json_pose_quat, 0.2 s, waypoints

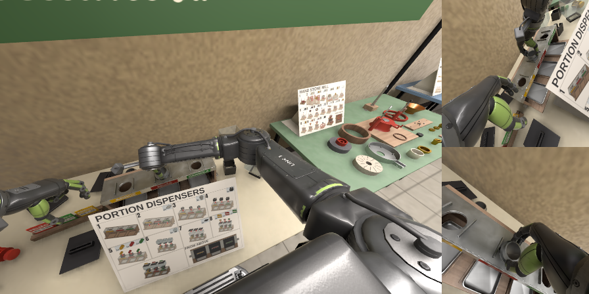R 536 72 159, 1 0 -100, 100 1 1, 39, tips 16 19 124, 24 73 125, 7 73 125, -11 43 56, -22 42 51. L 421 305 252, 0 0 -100, -82 58 0, 59, tips 15 -10 125, 24 -84 125, 6 -84 126, -10 -40 66, -22 -39 60. Base. Head -21 45. Camera 99 -27 674, 66 -26 -71, -37 -93 0
{"right": {"position": [0.536, 0.072, 0.159], "rotation": [0.002, 0.704, 0.710, 0.004], "gripper": 0.039, "thumb": [0.016, 0.019, 0.124], "index": [0.024, 0.073, 0.125], "middle": [0.007, 0.073, 0.125], "ring": [-0.011, 0.043, 0.056], "little": [-0.022, 0.042, 0.051]}, "left": {"position": [0.421, 0.305, 0.252], "rotation": [0.002, -0.460, 0.888, 0.001], "gripper": 0.059, "thumb": [0.015, -0.010, 0.125], "index": [0.024, -0.084, 0.125], "middle": [0.006, -0.084, 0.126], "ring": [-0.010, -0.040, 0.066], "little": [-0.022, -0.039, 0.060]}, "base": [0.000, 0.000, 0.000], "head": [-0.375, 0.782]}

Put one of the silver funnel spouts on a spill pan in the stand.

{"right": {"position": [0.536, 0.072, 0.150], "rotation": [0.002, 0.704, 0.710, 0.005], "gripper": 0.025, "thumb": [0.018, 0.039, 0.120], "index": [0.023, 0.062, 0.123], "middle": [0.006, 0.064, 0.122], "little": [-0.022, 0.041, 0.051]}, "left": {"middle": [0.006, -0.085, 0.126], "ring": [-0.010, -0.040, 0.065], "little": [-0.021, -0.039, 0.059]}}
